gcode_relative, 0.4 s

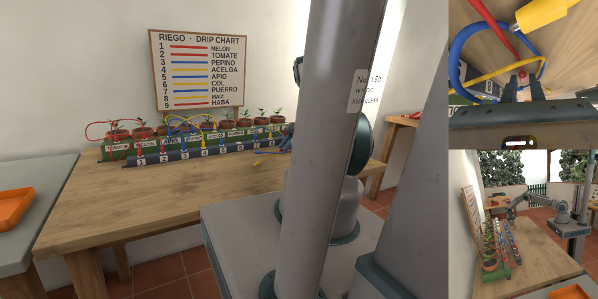R 560 -259 18, -7 70 -71, -100 -9 0, 22. Base. Camera -228 299 367, 88 -30 -36, -32 -95 1

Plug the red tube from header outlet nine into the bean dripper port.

G91 G1 X-0.5 Y0.1 Z-1.5
